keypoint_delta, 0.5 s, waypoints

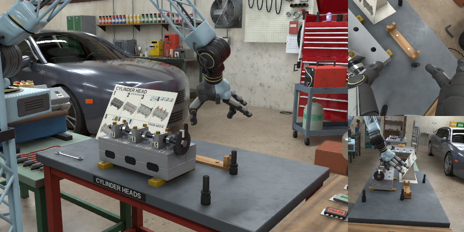R 142 290 1323, 7 84 54, 98 -15 12, 111, tips 0 -72 176, 30 125 157, 0 63 178, -30 125 157. Camera 524, 0 21 98, 100 0 0

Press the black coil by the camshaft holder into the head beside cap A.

R558630470542452565475476521t500515499i500500501m500478500r500500500
